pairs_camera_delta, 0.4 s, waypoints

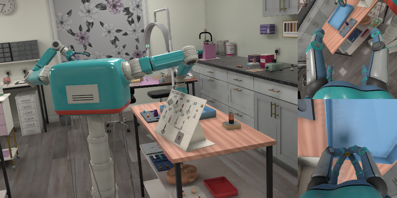R 226 40 2223, 9 97 22, 94 -1 -34, 8, tips 0 -10 121, 11 0 121, 0 11 121, -11 0 121. L -480 -255 2322, 81 58 5, 0 8 -100, 126, tips 0 73 123, 73 0 123, 0 -73 123, -73 0 123. Base. Camera 658, -9 -97 -22

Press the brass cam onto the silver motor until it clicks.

R: position x=+117 y=-4 z=-95 rotation rx=+0.7 ry=+4.4 rz=+0.9 grip=-8 thumb thumb_x=+0 thumb_y=+27 thumb_z=-22 index index_x=-37 index_y=+0 index_z=-35 middle middle_x=+0 middle_y=-37 middle_z=-35 ring ring_x=+37 ring_y=+0 ring_z=-35 | L: position x=+0 y=+0 z=+0 | base forward=+0 left=+0 turn_left=+0.0
